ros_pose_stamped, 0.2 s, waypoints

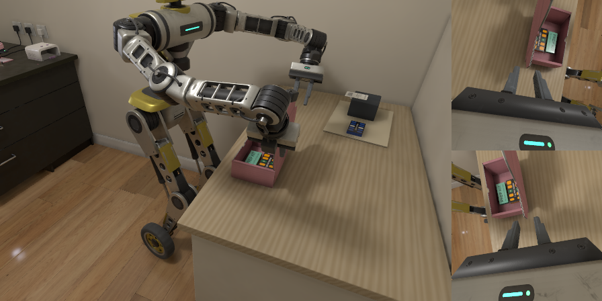R 582 -242 180, -13 53 -84, 98 22 -1, 30. L 511 84 180, 11 -53 -84, -98 -21 1, 30. Base. Camera 831 -833 600, -46 69 -56, 82 57 2
right_pose: {position: {x: 0.5824, y: -0.2419, z: 0.1804}, orientation: {x: -0.599, y: -0.748, z: -0.175, w: 0.224}}
right_gripper: {position: 0.0299}
left_pose: {position: {x: 0.5113, y: 0.0836, z: 0.1800}, orientation: {x: 0.748, y: -0.600, z: 0.218, w: 0.181}}
left_gripper: {position: 0.0296}
base: {forward: 0.0000, left: 0.0000, turn_left: 0.000}

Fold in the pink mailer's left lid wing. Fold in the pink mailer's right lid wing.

right_pose: {position: {x: 0.5779, y: -0.2329, z: 0.1639}, orientation: {x: -0.602, y: -0.747, z: -0.179, w: 0.220}}
left_pose: {position: {x: 0.5117, y: 0.0711, z: 0.1633}, orientation: {x: 0.747, y: -0.601, z: 0.222, w: 0.178}}
